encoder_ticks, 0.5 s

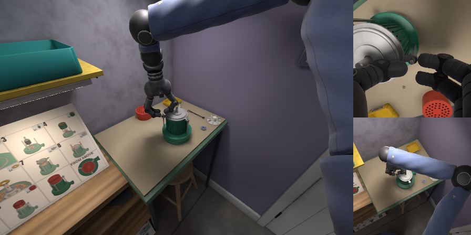R joints 126 19 -112 110 -75 28 80, 681 -27 162, 1 -9 -100, -10 99 -9, 13, tips 0 -18 158, 15 17 160, -15 16 160. Torso joints 524. Base. Head -8 36. Camera 142 -16 535, 80 -12 -59, -15 -99 0
3487,2268,770,3294,1189,2368,2963,13,0,-18,158,15,17,160,-15,16,160,524,0,0,2048,1952,2460

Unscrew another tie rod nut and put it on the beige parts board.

3484,2278,776,3304,1185,2361,3559,12,0,-18,158,15,18,161,-15,17,160,523,0,0,2048,1953,2460
